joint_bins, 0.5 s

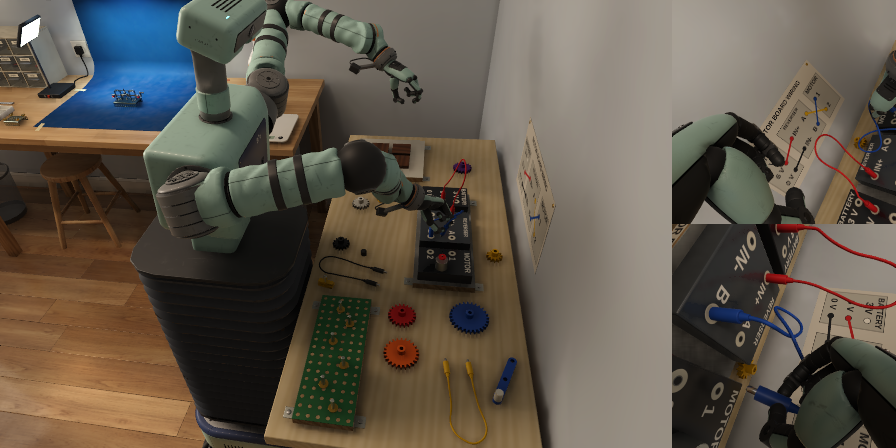R joints 111 12 -115 89 58 -70 81, 534 75 118, 57 -43 -71, 58 82 -3, 1, tips 14 28 90, 16 47 91, 6 37 53. L joints 79 122 -71 130 124 -32 1, 417 334 322, 25 -14 -96, -83 47 -29, 14, tips 14 -21 91, 14 -59 92, 5 -36 63. Torso joints 258. Base. Camera 460 -849 907, -17 75 -64, 98 17 -6

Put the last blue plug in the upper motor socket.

102 112 125 97 115 99 140 0 128 128 128 128 128 128 128 128 128 128 129 128 128 129 128 128 45 128 128 128 128 128 128 128 128 128 127 128 128 128
